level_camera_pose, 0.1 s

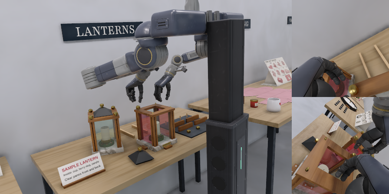R 75 341 1353, -4 100 1, -85 -3 -53, 32, tips 14 23 124, 24 70 125, 6 70 125, -10 40 66, -21 39 59. L -77 323 1301, 0 100 0, 77 0 -64, 30, tips 15 -25 125, 24 -70 126, 6 -69 125, -10 -40 67, -21 -39 60. Base. Camera 591, -2 23 97, 100 8 0
R519585588496600501415497447032t500500500i500500500m500500500r500500500l500500500 L481581575500600500577500436030t500500500i500500500m500500500r500500500l500500500 B500500500

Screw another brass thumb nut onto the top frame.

R526587590497600501425498434033m500499500l499500500 L482583577500600500577500437030i499500500m500500499r500499500l500500499
